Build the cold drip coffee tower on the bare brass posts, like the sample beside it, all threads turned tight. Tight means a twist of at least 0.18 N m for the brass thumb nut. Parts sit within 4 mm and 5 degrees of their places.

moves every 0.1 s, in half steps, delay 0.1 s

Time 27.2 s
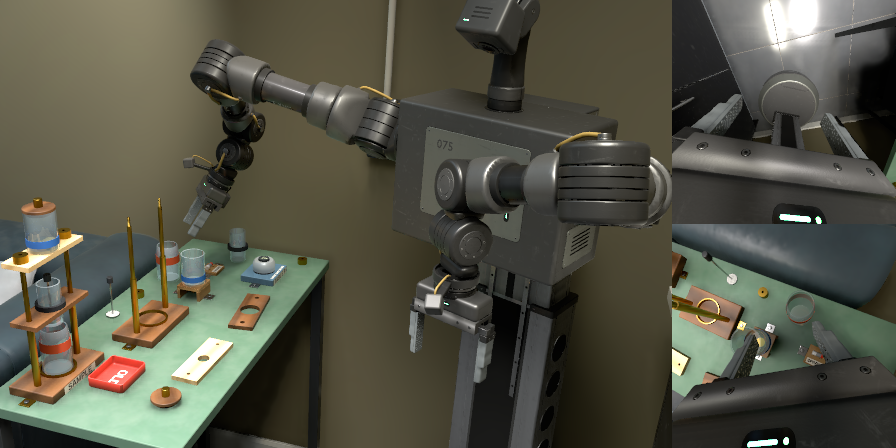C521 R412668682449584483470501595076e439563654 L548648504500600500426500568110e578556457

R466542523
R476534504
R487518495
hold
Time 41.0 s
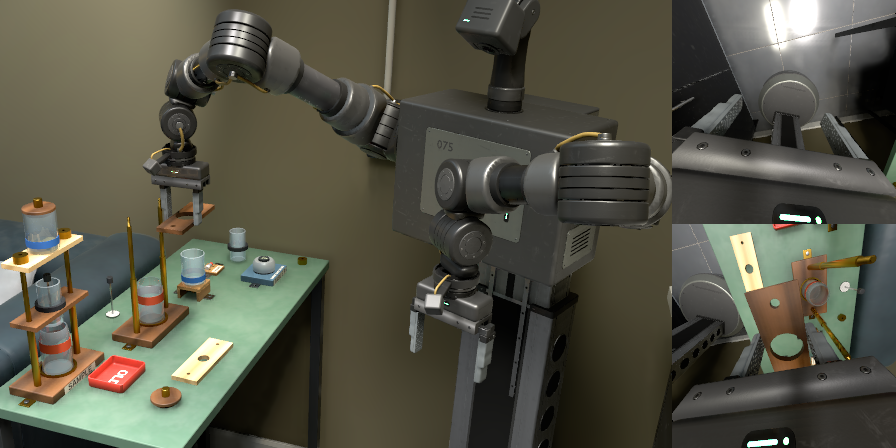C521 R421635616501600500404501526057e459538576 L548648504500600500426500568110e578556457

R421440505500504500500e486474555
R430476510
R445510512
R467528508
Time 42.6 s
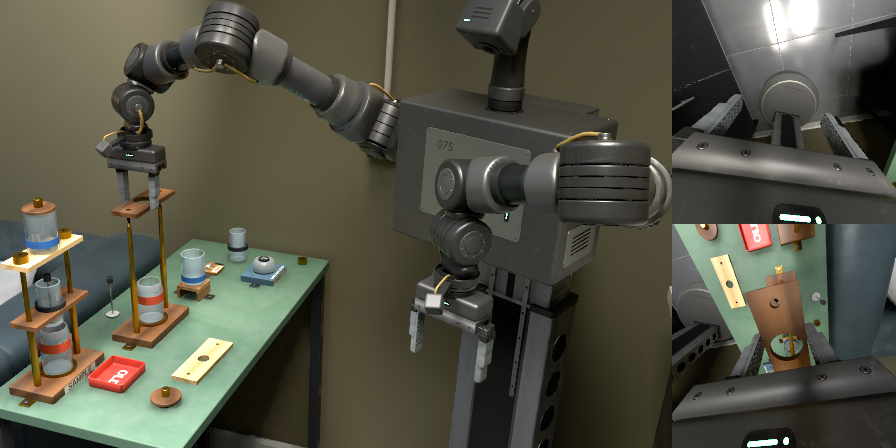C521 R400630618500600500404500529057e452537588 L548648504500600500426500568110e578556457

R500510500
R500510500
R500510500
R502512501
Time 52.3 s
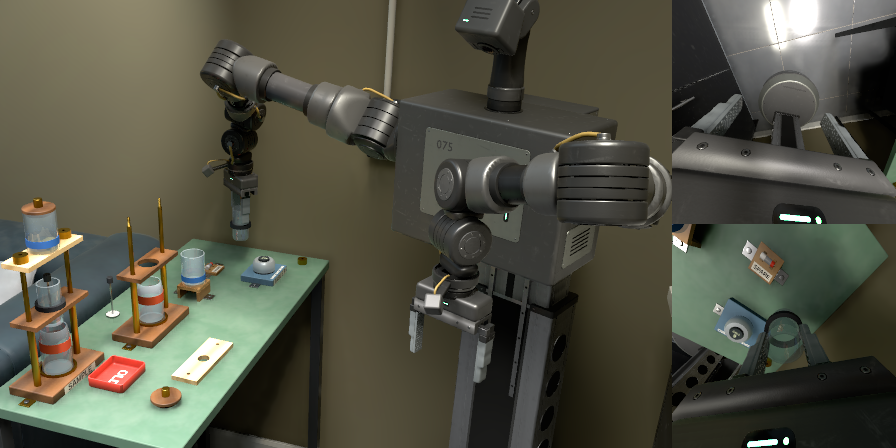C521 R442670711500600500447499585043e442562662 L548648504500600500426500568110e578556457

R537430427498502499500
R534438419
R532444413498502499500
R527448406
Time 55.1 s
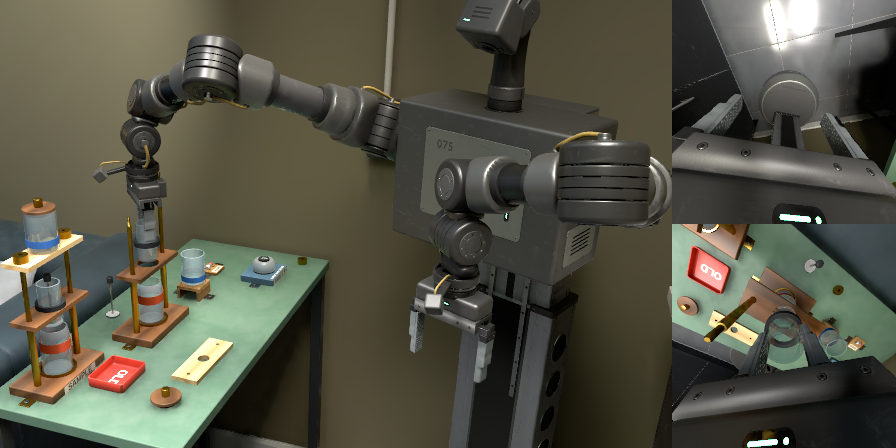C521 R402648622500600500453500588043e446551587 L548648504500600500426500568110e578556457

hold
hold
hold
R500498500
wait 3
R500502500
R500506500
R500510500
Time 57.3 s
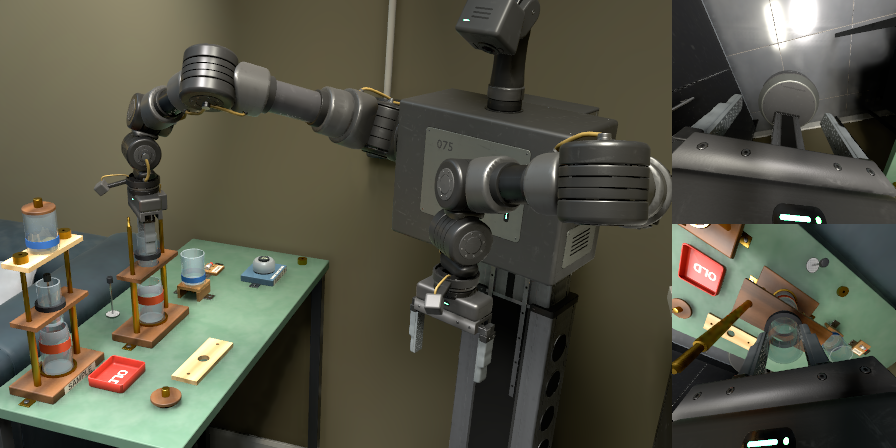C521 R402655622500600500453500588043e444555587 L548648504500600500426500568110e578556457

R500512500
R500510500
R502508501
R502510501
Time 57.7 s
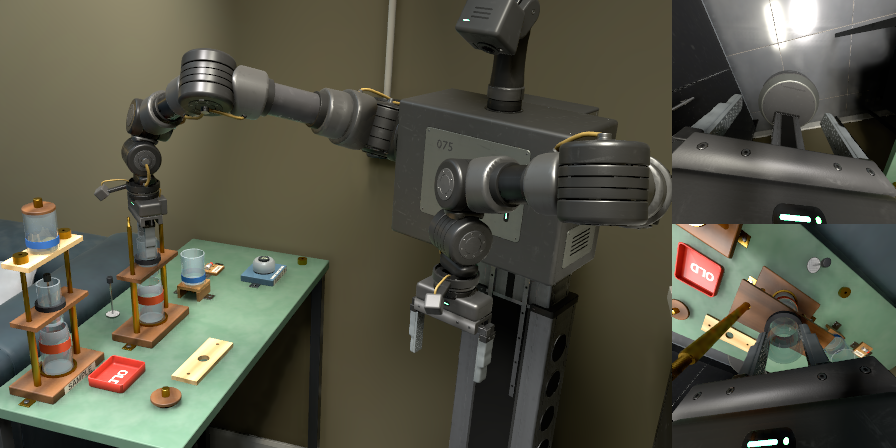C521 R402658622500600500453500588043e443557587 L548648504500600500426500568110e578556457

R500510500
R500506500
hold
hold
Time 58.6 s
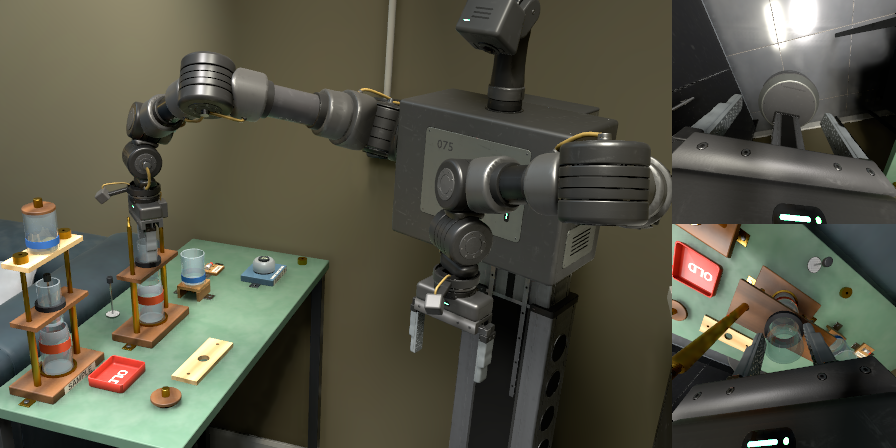C521 R402660622500600500453500588060e443558587 L548648504500600500426500568110e578556457

hold
R502486501
R500462500
R496434503
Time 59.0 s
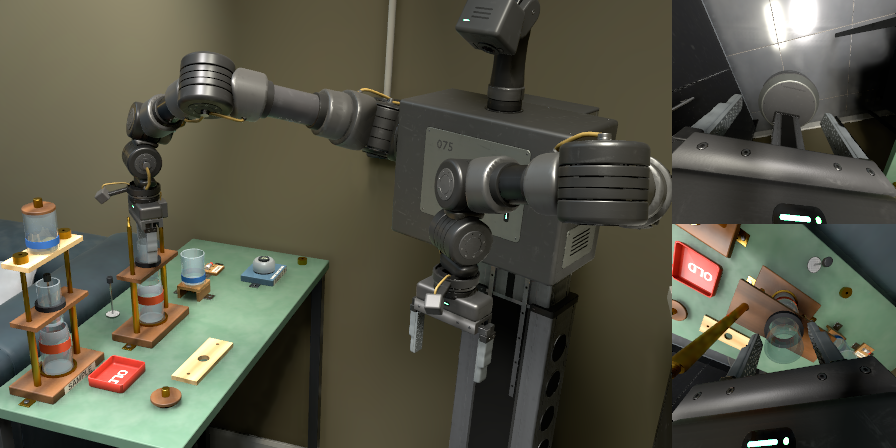C521 R402659622500600500453500588064e443558587 L548648504500600500426500568110e578556457

R488412505
R467420517500498500500
R436454530500496500500
R418502539500494500500
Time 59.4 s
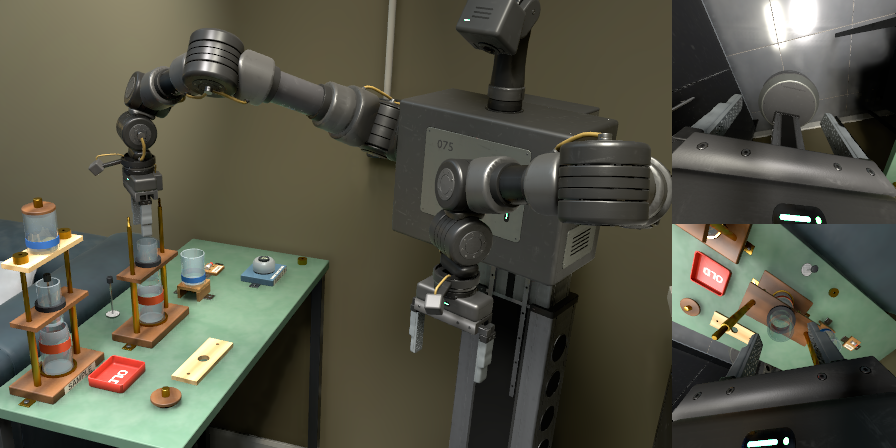C521 R398643623499600500453500588064e445548590 L548648504500600500426500568110e578556457

R418546539498494499500
R430576532498494499472
R448592523500494500500
R468594515
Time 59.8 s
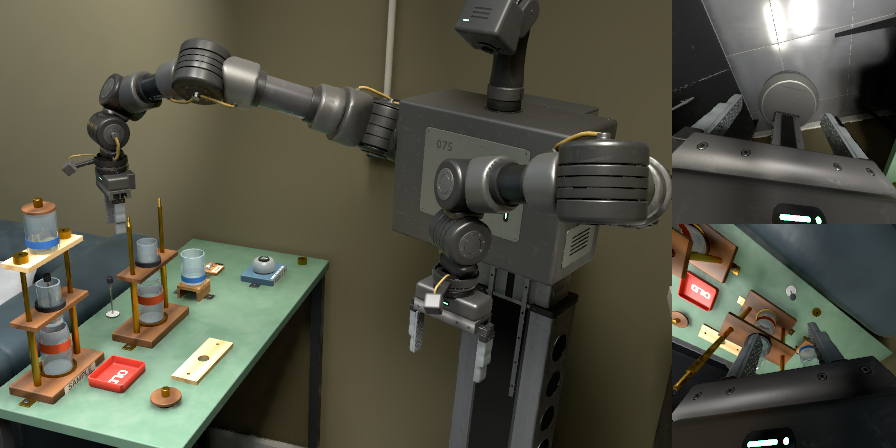C521 R382650631501600499449501586064e437558608 L548648504500600500426500568110e578556457

R480588508501496503500
R489574504
R496560503
R500536500
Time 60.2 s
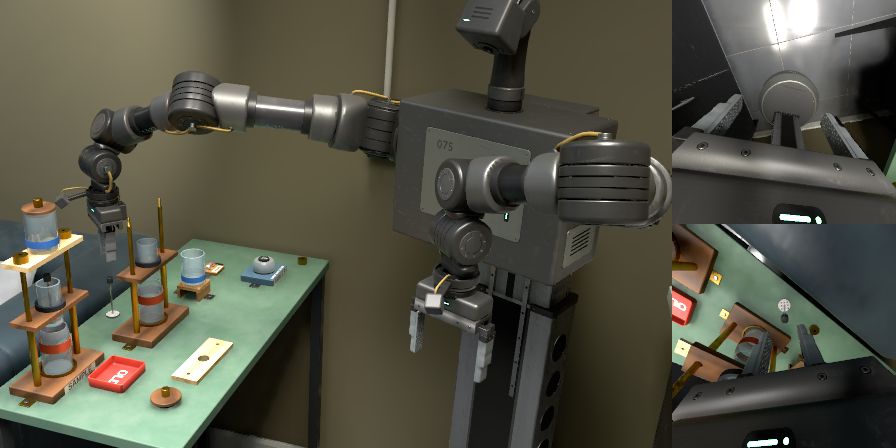C521 R376668633500600500446500584036e432574615 L548648504500600500426500568110e579556457

R501516498
R501502498
hold
hold
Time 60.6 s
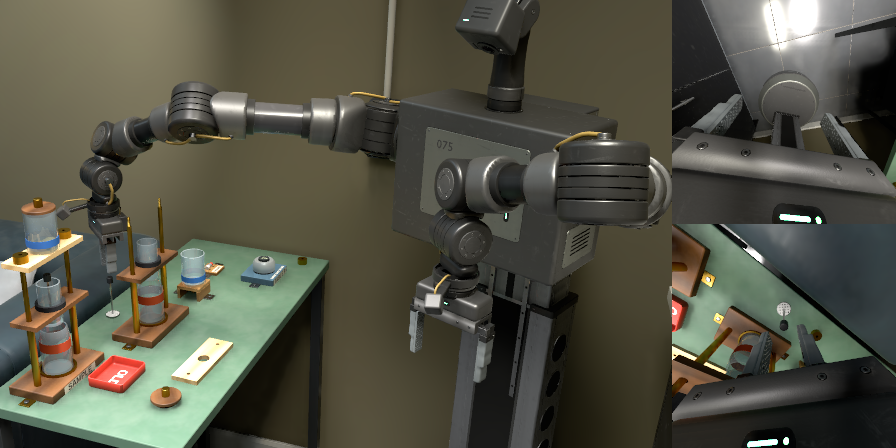C521 R376673633500600500447500585036e432578615 L548648504500600500426500568110e578556457

R500518500
R500536500
R499542502
R498534499
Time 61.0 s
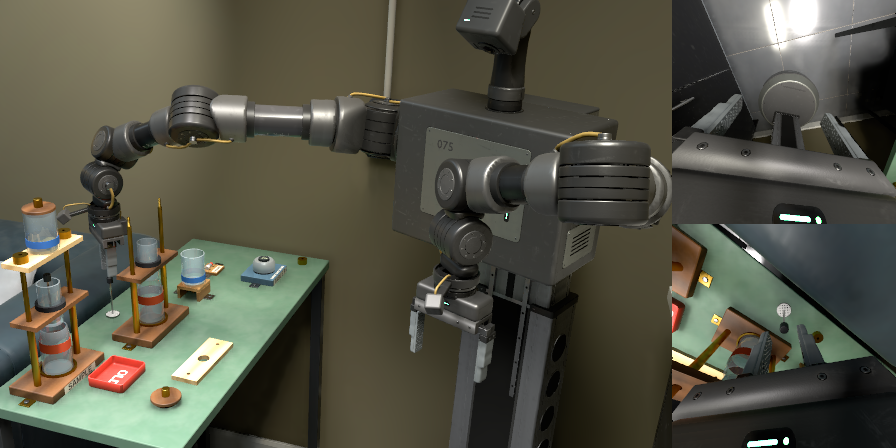C521 R376677633500600500447500584036e432581616 L548648504500600500426500568110e578556457

R500518500
hold
hold
R500498500500500500464
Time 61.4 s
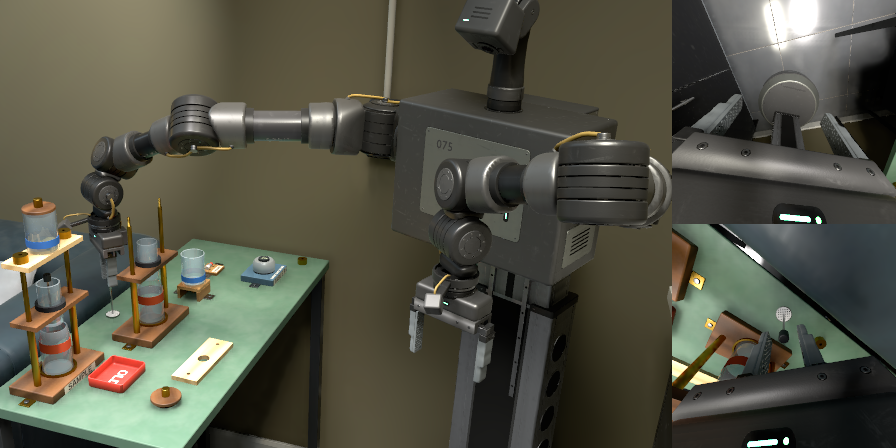C521 R376682633500600500446500584036e431584617 L548648504500600500426500568110e578556457

R500500500
hold
hold
hold
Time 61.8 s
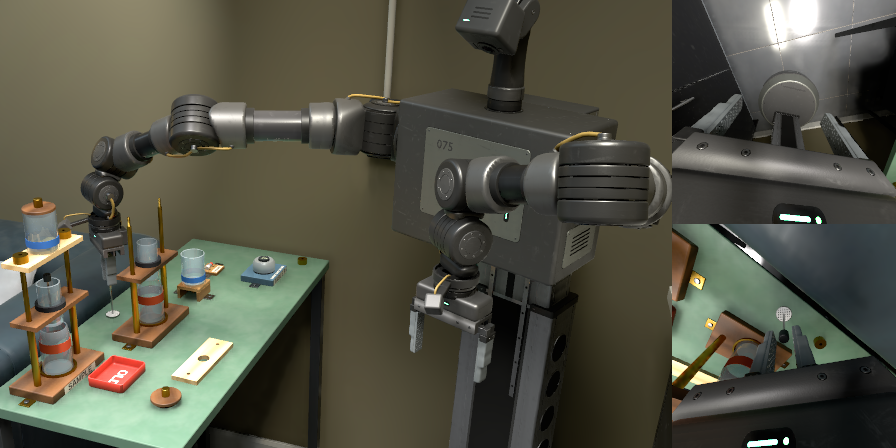C521 R376682633500600500446500584016e431584617 L548648504500600500426500568110e578556457

hold
hold
hold
R502476501
R504452502
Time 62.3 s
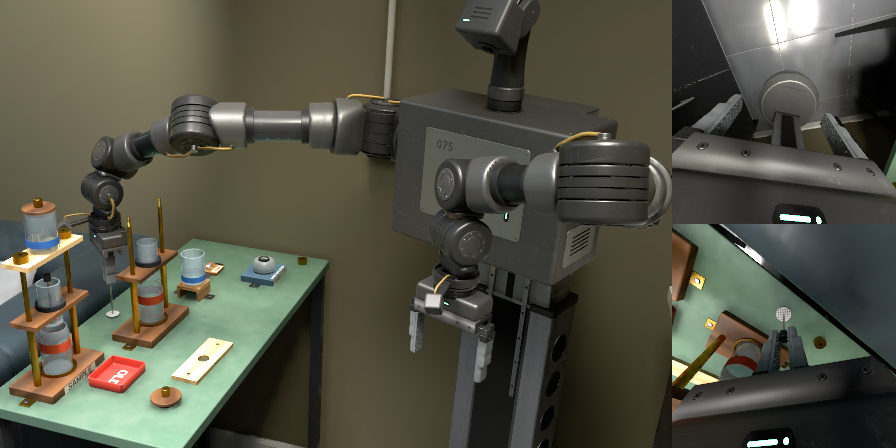C521 R376681634500600500447500584012e431584617 L548648504500600500426500568110e578556457

R513428506500498500500e505436485
R525410513500496500500e510420480
R533404514500494500500e515416474
R536404513501492498500
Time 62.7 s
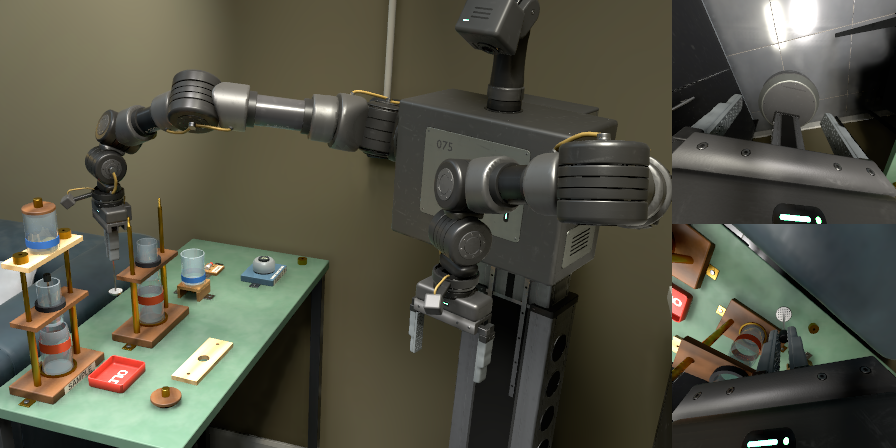C521 R379665635499600500445500583012e433572613 L548648504500600500426500568110e578556457

R538406508501490498500
R539406506501490498500
R542406501501492498500
R544406493501492498500
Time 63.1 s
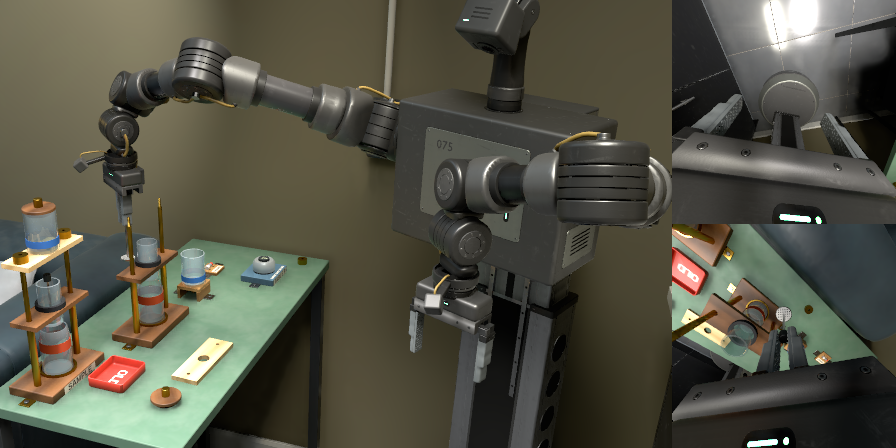C521 R387645637499600500439500580012e438555607 L548648504500600500426500568110e578556457

R545408482500490500500
R543414472500490500500
R539424457501492498500
R535442444499494497500
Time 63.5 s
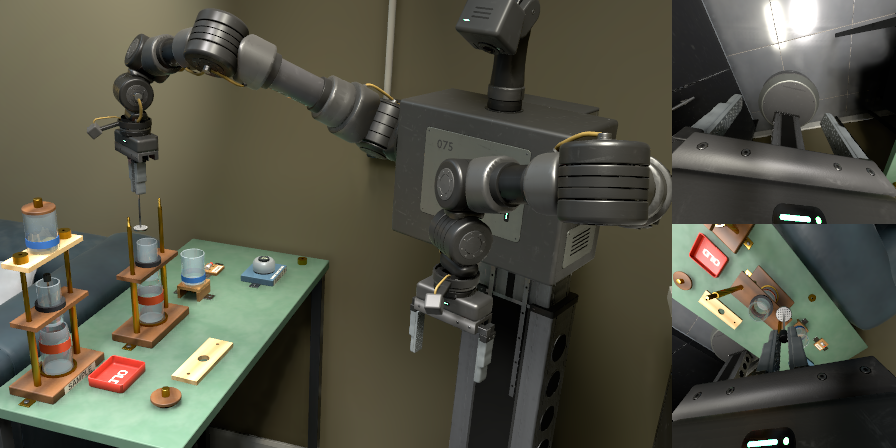C521 R397625633499600500434499576012e446541599 L548648504500600500426500568110e578556457

R525482445499494497500
R515520456
R505536476
R499532493
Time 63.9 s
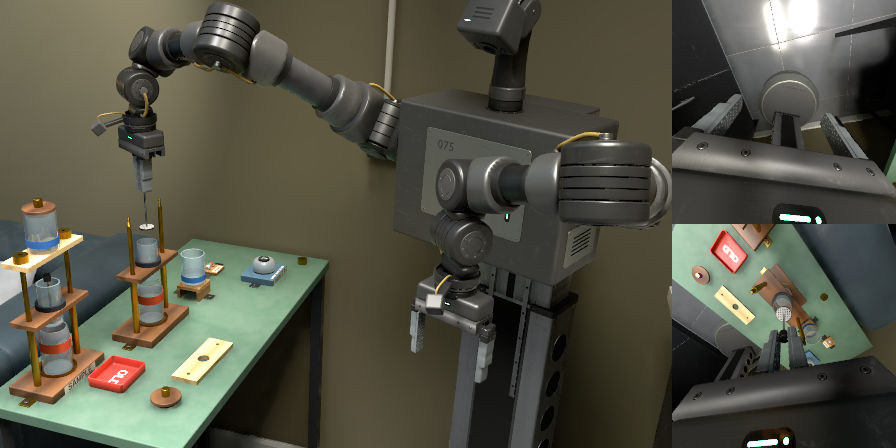C521 R402623622500600500432500573012e452537589 L548648504500600500426500568110e578556457

R500518500
hold
hold
hold
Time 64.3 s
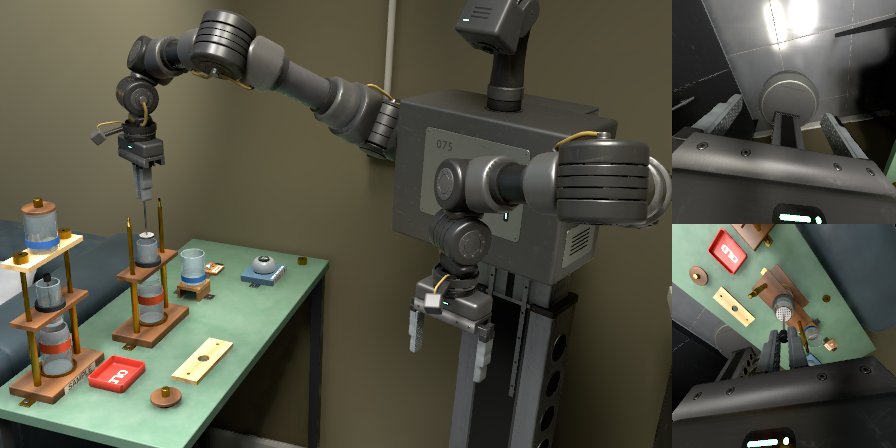C521 R402627622500600500432500573012e451540588 L548648504500600500426500568110e578556457

R499518497
R497536496
R498546499
R500546500e488524496
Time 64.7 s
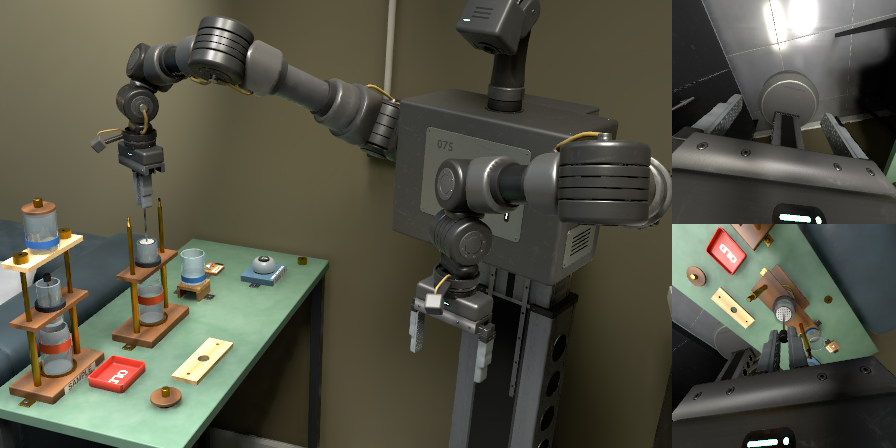C521 R401632622500600500432500573012e450543587 L548648504500600500426500568110e578556457

R502548501e488526496
R502548501e489530495
R500548500
R499546502502500501500
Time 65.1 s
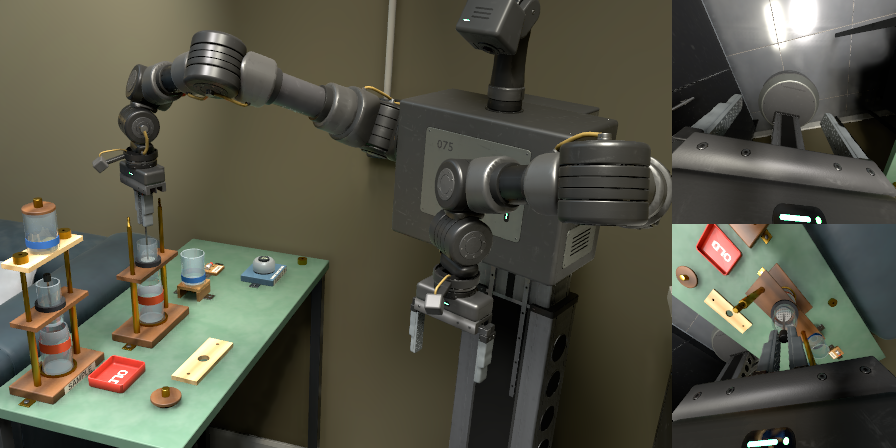C521 R402642622500600500432500573012e447549586 L548648504500600500426500568110e578556457

R500538500
R501528498
R500514500
hold
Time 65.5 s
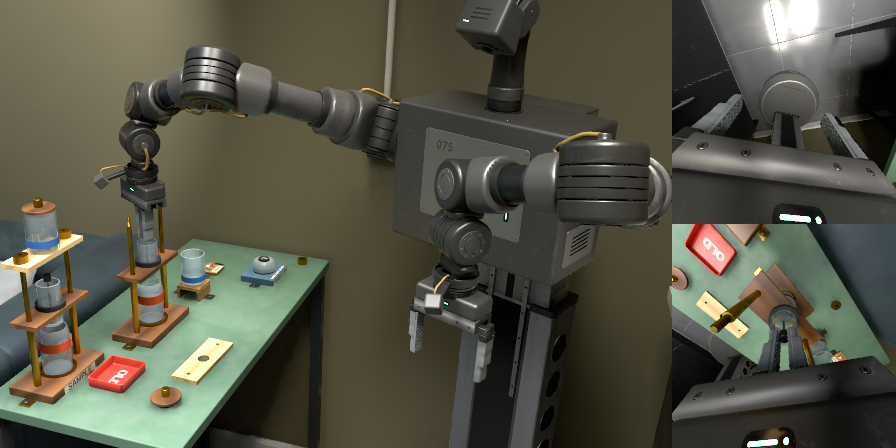C521 R401650622500600500432500573012e445555585 L548648504500600500426500568110e579556457

hold
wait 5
R500502500500500500524
hold
hold
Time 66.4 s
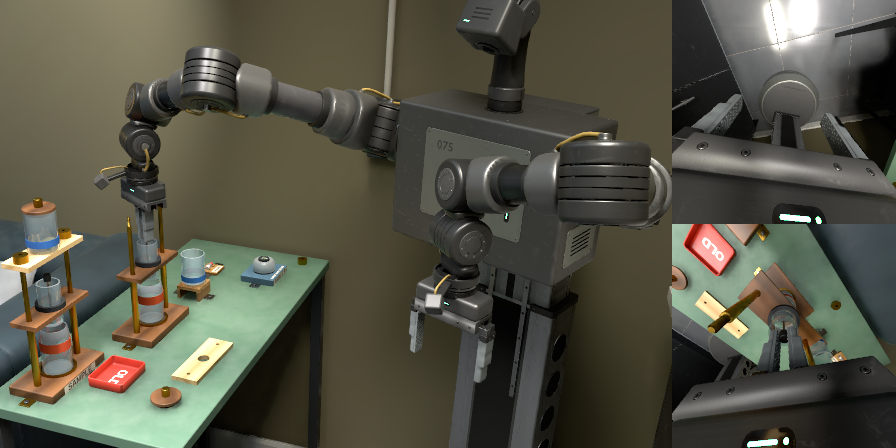C521 R401650622500600500432500573012e445555585 L548648504500600500426500568110e578556457

hold
hold
hold
R500484500
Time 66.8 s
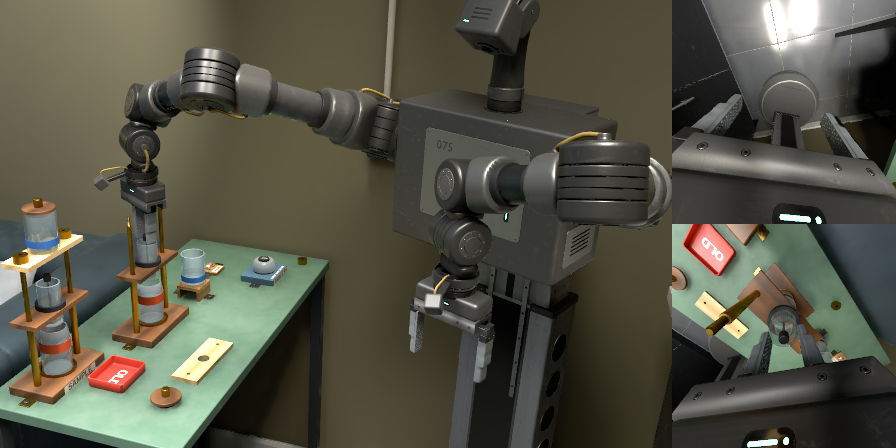C521 R401650622500600500432500573036e445555585 L548648504500600500426500568110e578556457

R500460500
R514450485500498500500
R538456461500494500500
R557482444500490500540
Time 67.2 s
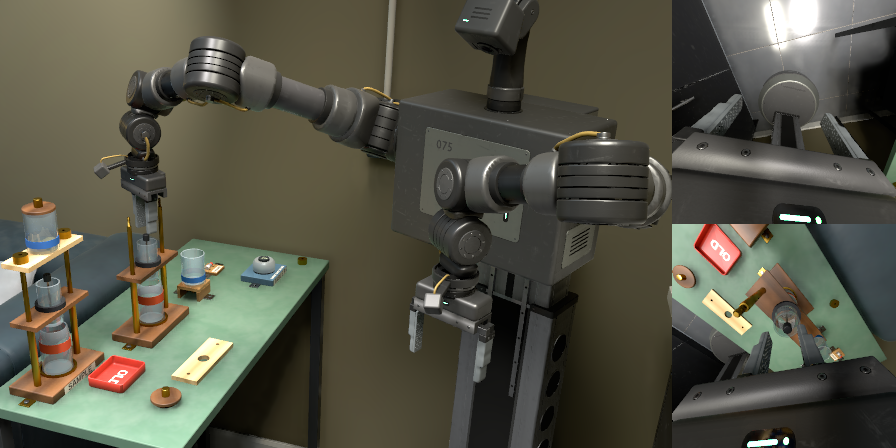C521 R403643620500600500431500573036e447551584 L548648504500600500426500568110e578556457

R567516433500484500500
R568546431500480500500e542522425
R564562436500478500500
R559570440499476497500
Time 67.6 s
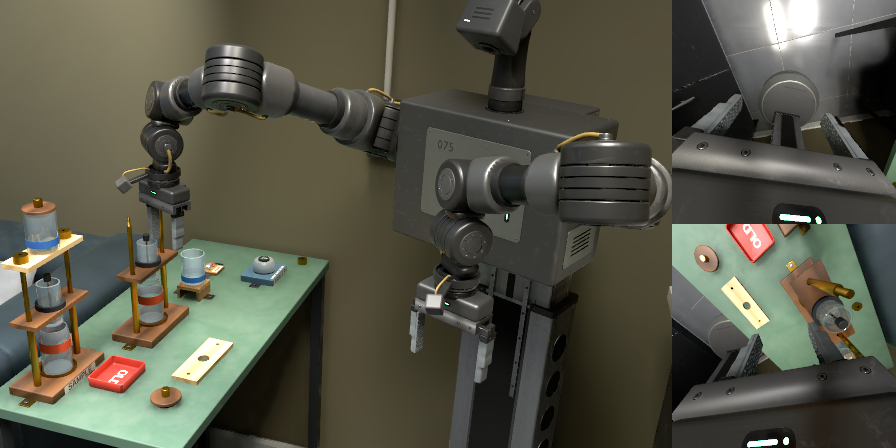C521 R417647606499600500423499563072e457551569 L548648504500600500426500568110e578556457

R557576444499476497500
R554580446500476500500
R547584452500478500500
R540592460500478500500
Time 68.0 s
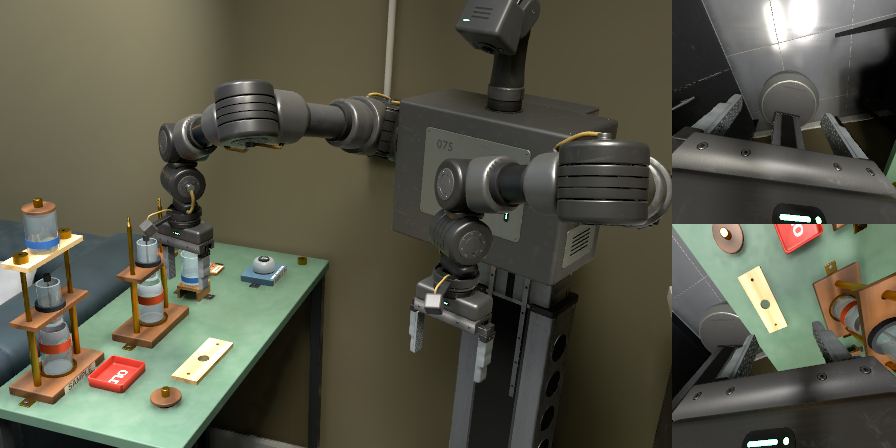C521 R429664594500600500412500548076e464563555 L548648504500600500426500568110e578556457

R532598467500478500500e515574474
R524598474498480499500
R514588485498488499500
R508574493499494502500
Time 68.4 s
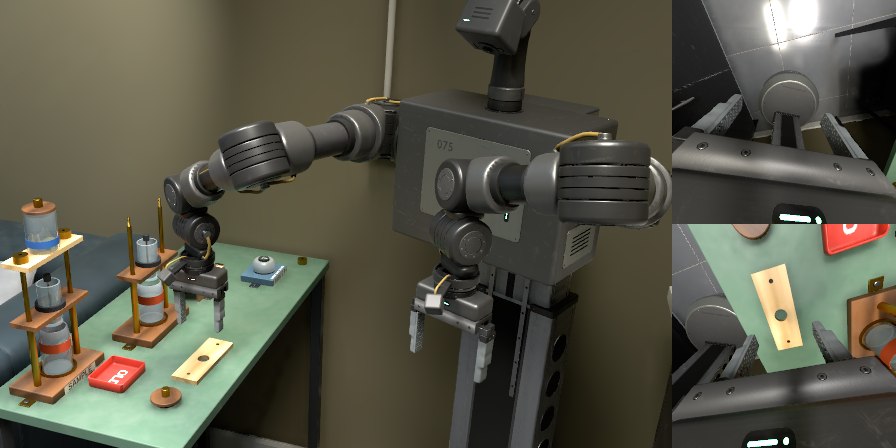C521 R436685587500600500406501535076e468579549 L548648504500600500426500568110e578556457

R504558496
R501536498
R500516500
R499502502500500500500
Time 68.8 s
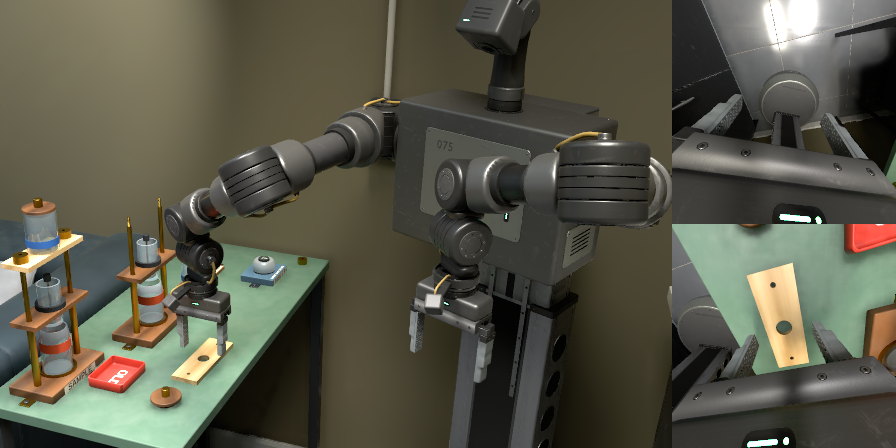C521 R437696587500600500406500533076e468590549 L548648504500600500426500568110e578556457

R500498500
hold
hold
R500516500
R502532501
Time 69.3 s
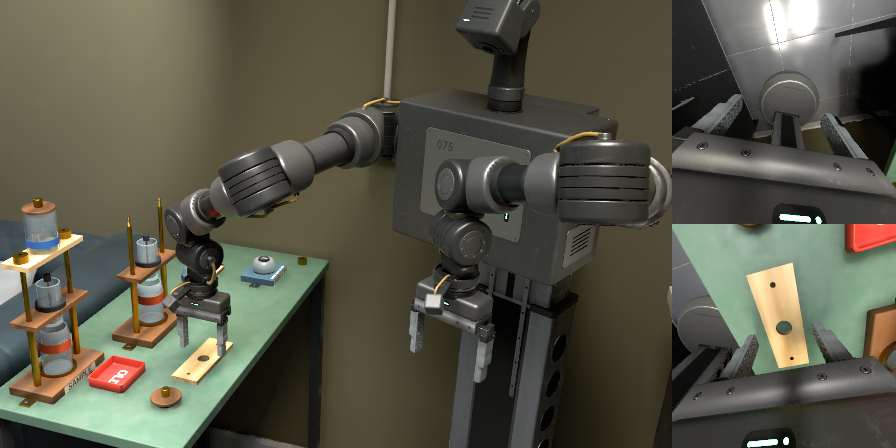C521 R436696586500600500406500533076e468590549 L548648504500600500426500568110e578556457

R502536501
R499530502
R500516500
hold
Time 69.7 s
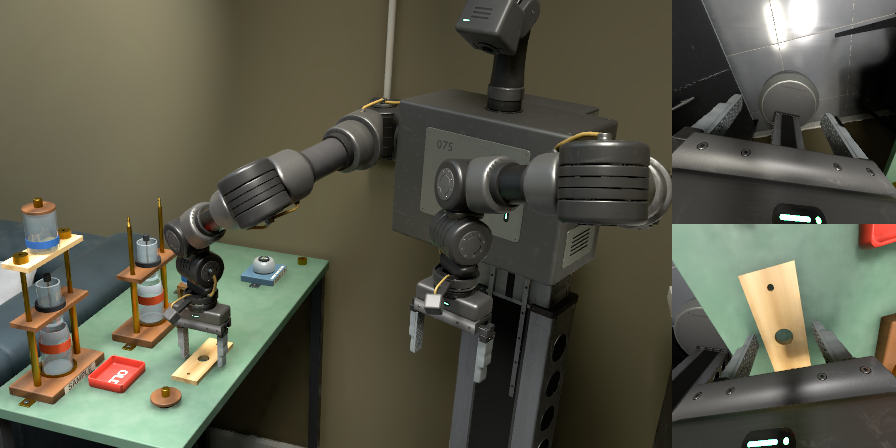C521 R437703587500600500406500533076e468596550 L548648504500600500426500568110e578556457

hold
R500500500500500500460
R500500500500500500460
R499500502500500500460
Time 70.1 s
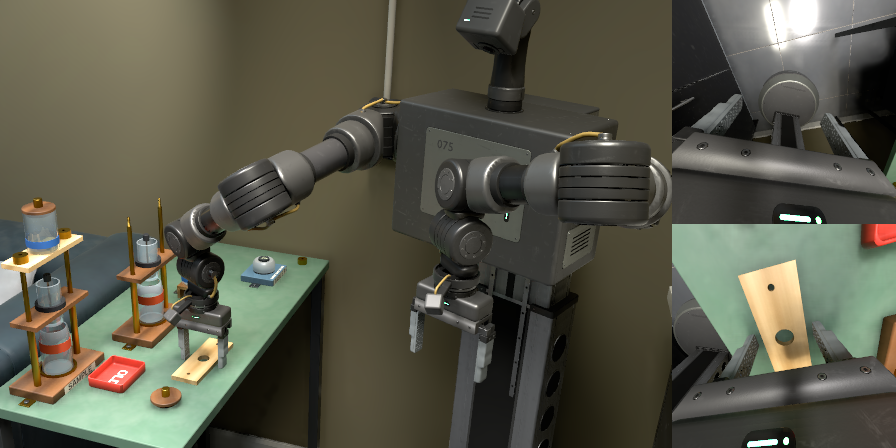C521 R437703587500600500406500533072e468596550 L548648504500600500426500568110e578556457

R500500500500500500460
R500500500500500500490
R500500500500500500490
R500500500500500500490
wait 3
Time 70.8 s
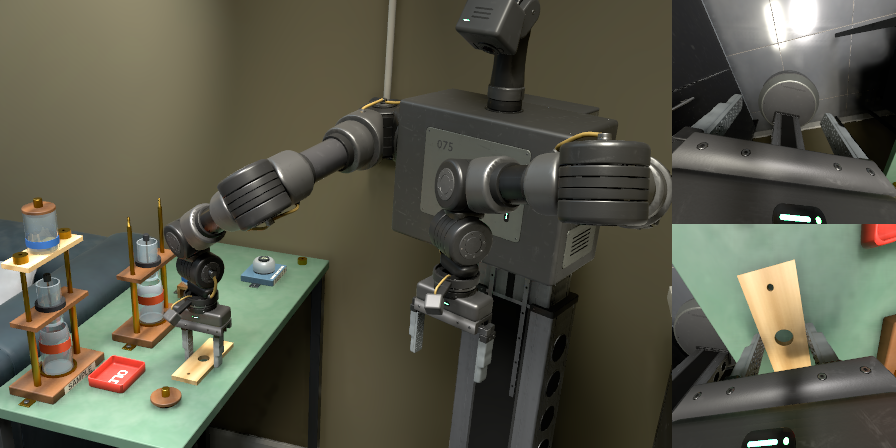C521 R437703587500600500406500533057e468596550 L548648504500600500426500568110e578556457

hold
R499476502
R500450504
R499426515e489438504
R499412529
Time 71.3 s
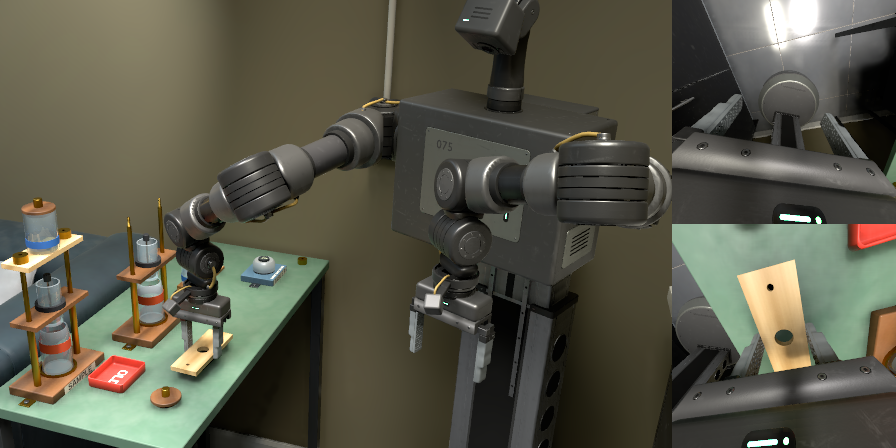C521 R437696587500600500406500533057e468593549 L548648504500600500426500568110e578556457

R494404539
R490406546501498498500
R485410548
R482410549500498500500
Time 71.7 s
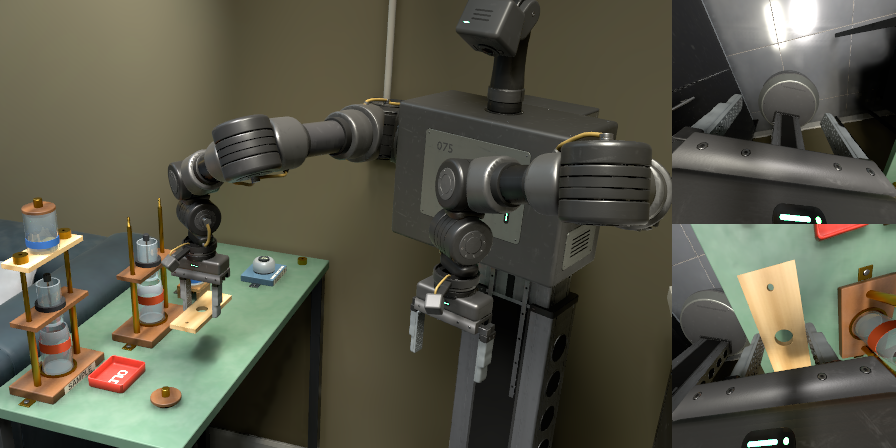C521 R435676596500600500405500532057e465577552 L548648504500600500426500568110e579556457

R478410547
R474410547
R469412547501498498500e482428545
R464412545
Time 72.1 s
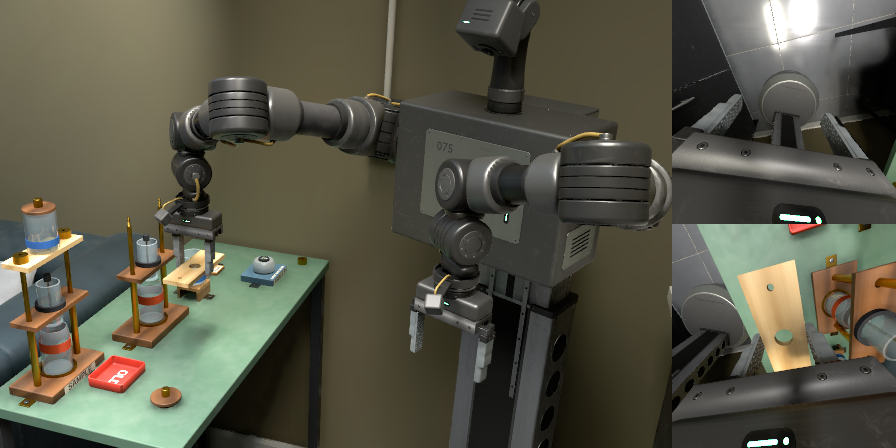C521 R430657606500600500405500531057e460562560 L548648504500600500426500568110e579556457

R459412542500498500500
R455416540
R450416537
R445420533500498500500
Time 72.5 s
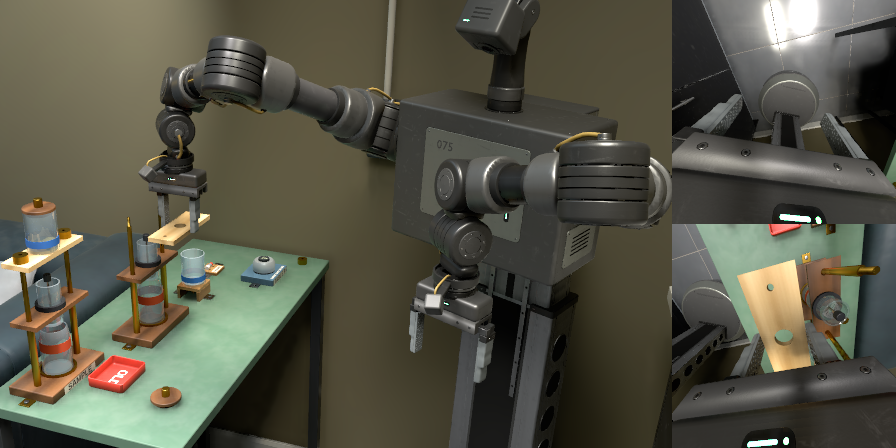C521 R420638615500600500405500530057e457548570 L548648504500600500426500568110e578556457

R438428529
R433440527
R437472518
R451506509
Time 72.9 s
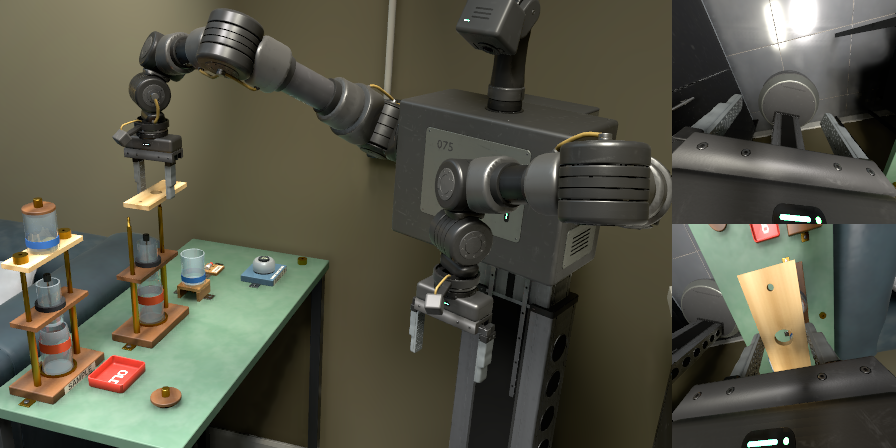C521 R407623621500600500404501529057e454539582 L548648504500600500426500568110e579556457

R471526504
R489528499
R498518499
hold
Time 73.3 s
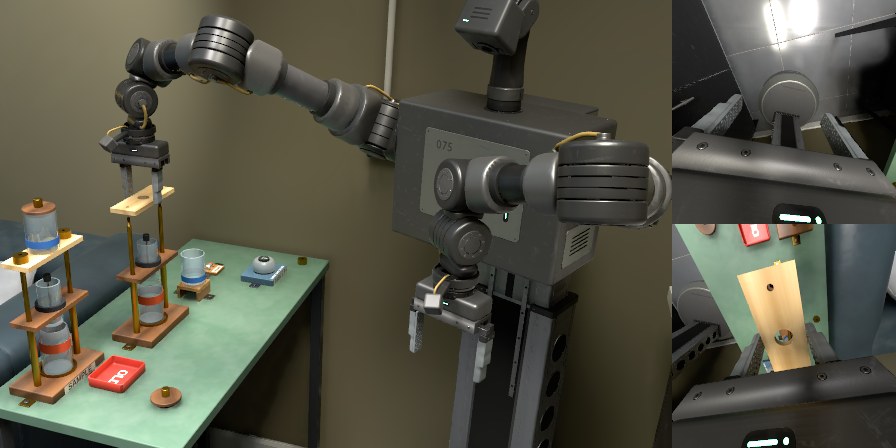C521 R401628622500600500404501529057e450542587 L548648504500600500426500568110e578556457

hold
hold
hold
R503504499
R503506499e501498498
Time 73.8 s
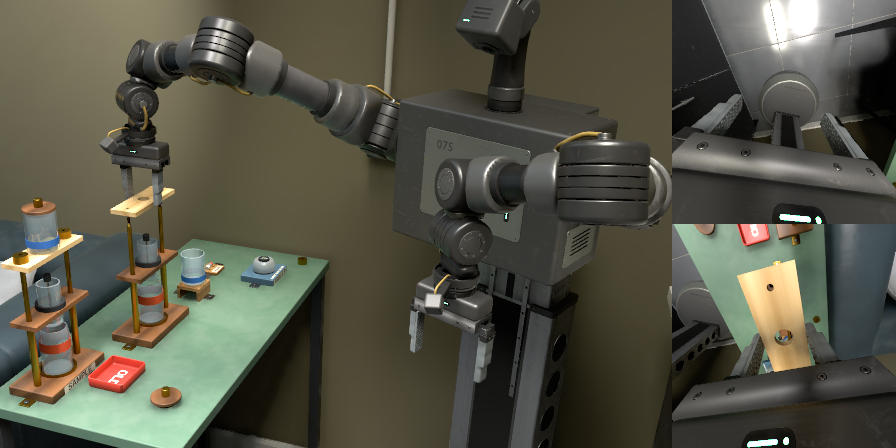C521 R401629622500600499404500529057e450543587 L548648504500600500426500568110e578556457

R503508499e501500498
R500510500e499504497
R500512500e499506497
R500510500
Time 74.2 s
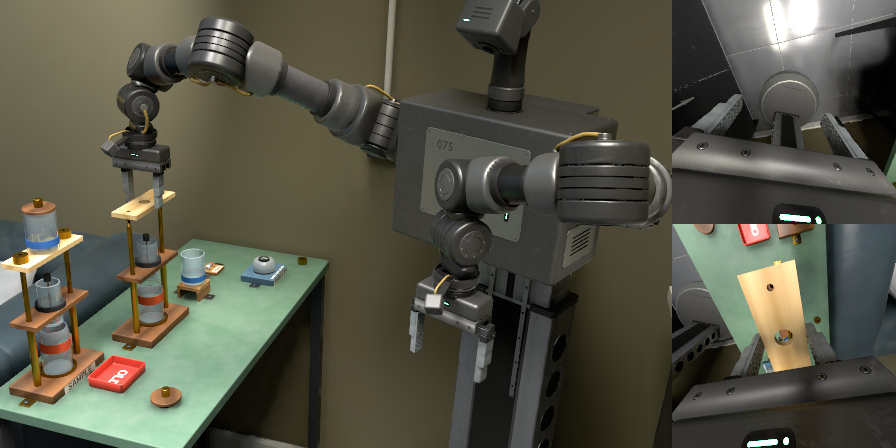C521 R402631622500600500404500529057e449543586 L548648504500600500426500568110e578556457

hold
hold
hold
hold
R500510500
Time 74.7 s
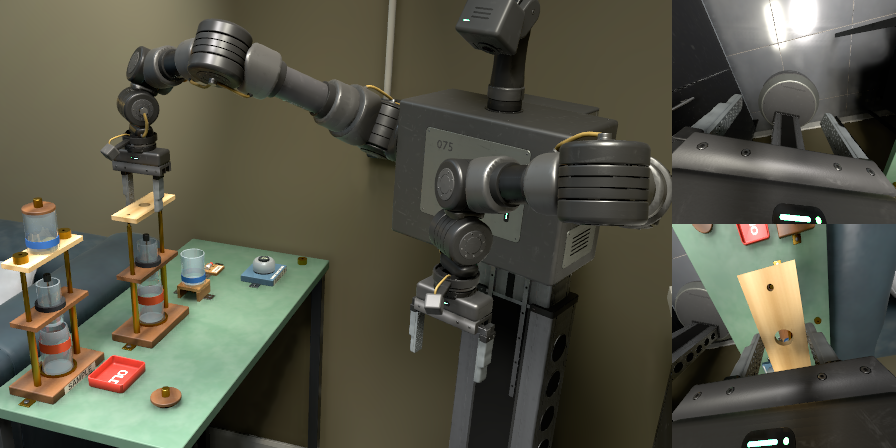C521 R402632622500600500404500530057e449544586 L548648504500600500426500568110e578556457

R500518500
R500520500
R500516500
hold
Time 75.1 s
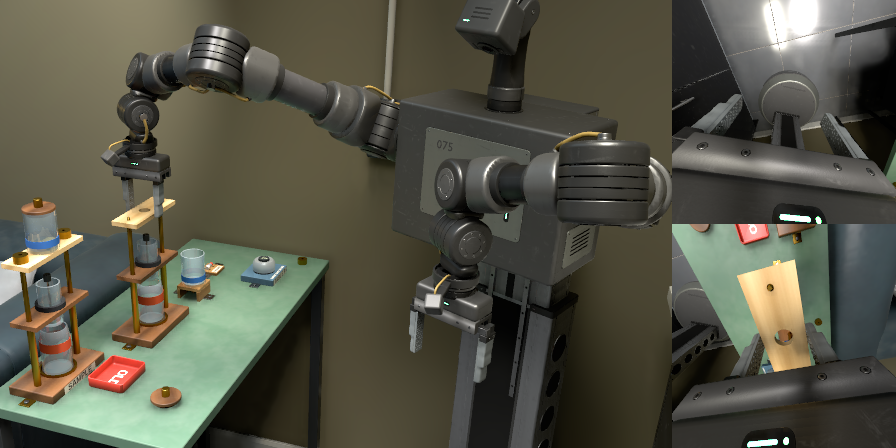C521 R402636622500600499404500529057e448546586 L548648504500600500426500568110e578556457

hold
R500502500500500500519
hold
hold
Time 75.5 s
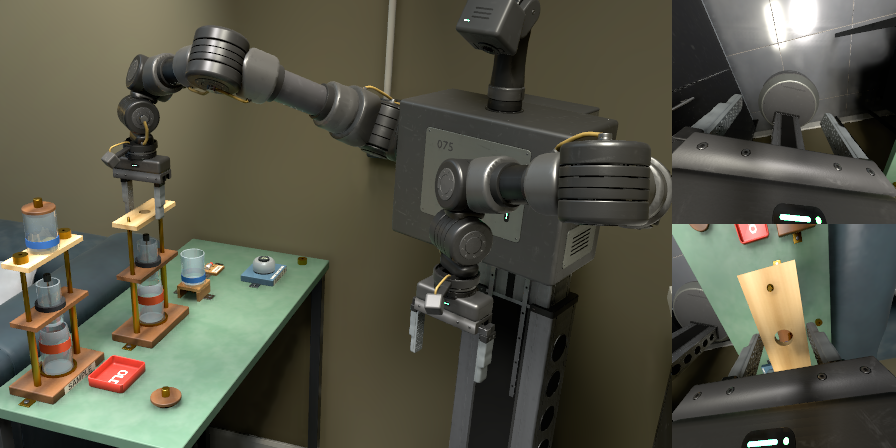C521 R402636622500600499404500529068e448547586 L548648504500600500426500568110e578556457

hold
R502494501
R502474501
R504452504
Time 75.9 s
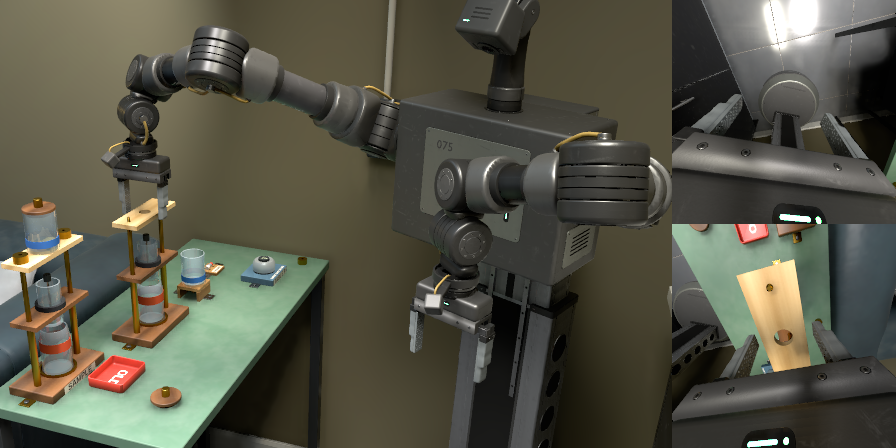C521 R402635622500600500404500529076e448547586 L548648504500600500426500568110e578556457

R523440525
R542442550500498500500e522448518
R551468573e513454531
R547502589500498500500e494484539
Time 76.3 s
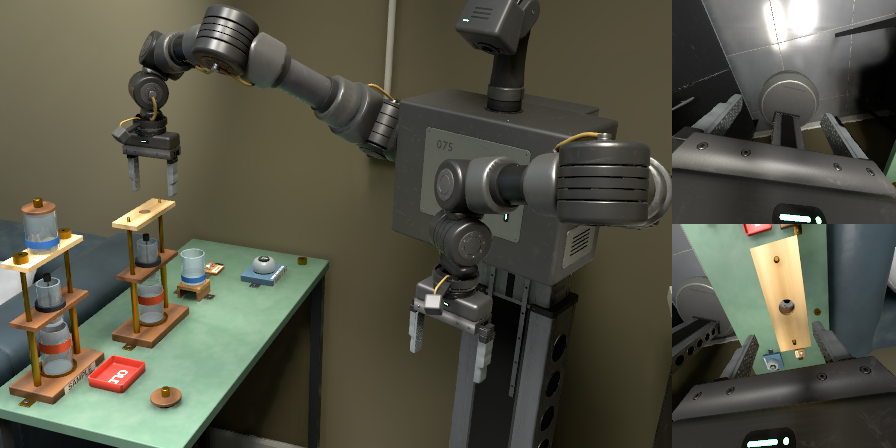C521 R407624629500600499404500528076e452538588 L548648504500600500426500568110e578556457

R528534590e472516546
R506558586501498498470e458538553
R483574570501496498500e453552557
R467584557e454562555
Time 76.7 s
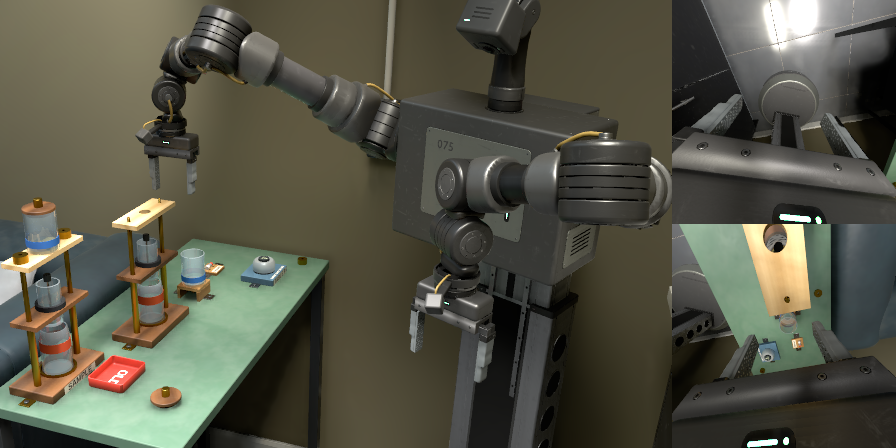C521 R412632648500600499404500527076e447539598 L548648504500600500426500568110e579556457

R456586543502498501500e460564554
R451586531501496503500
R445590520
R444590514500498500500
